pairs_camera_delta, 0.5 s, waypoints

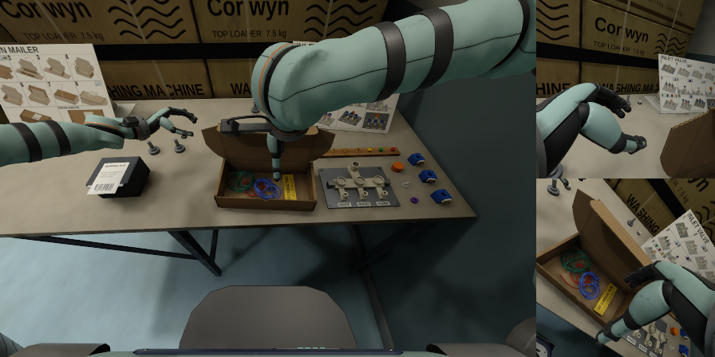R 19 -37 403, -1 73 68, 5 -68 73, 80, tips 12 -7 104, 18 85 105, 3 86 105. L -226 -155 575, 85 24 46, -1 89 -45, 41, tips 12 -13 105, 18 -66 106, 3 -67 105. Base. Head 0 49. Camera 1414, 0 -60 -80

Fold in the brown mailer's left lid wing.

R: position x=+7 y=+39 z=+105 rotation rx=+10.5 ry=+0.0 rz=-0.5 grip=-1 thumb thumb_x=+0 thumb_y=+0 thumb_z=+0 index index_x=+0 index_y=+0 index_z=+0 middle middle_x=+0 middle_y=+0 middle_z=+0 | L: position x=+0 y=+0 z=+5 rotation rx=-3.3 ry=-0.3 rz=-1.3 grip=+1 thumb thumb_x=+0 thumb_y=+0 thumb_z=+0 index index_x=+0 index_y=+0 index_z=+0 middle middle_x=+0 middle_y=+0 middle_z=+0 | base forward=+0 left=-1 turn_left=+0.0 | head pan=+0.0 tilt=+0.2
